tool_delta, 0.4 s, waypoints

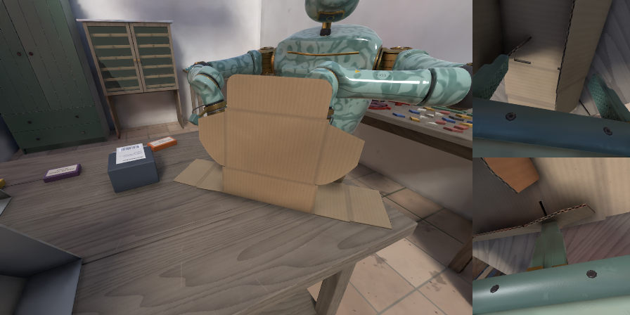R -21 300 590, 29 95 -15, -83 33 45, 0. L 185 291 483, -8 98 -16, 43 18 89, 104. Base. Camera 365, -1 48 88, 100 1 0

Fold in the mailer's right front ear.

R490461517500501501500 L500505510494500501499 B500500500
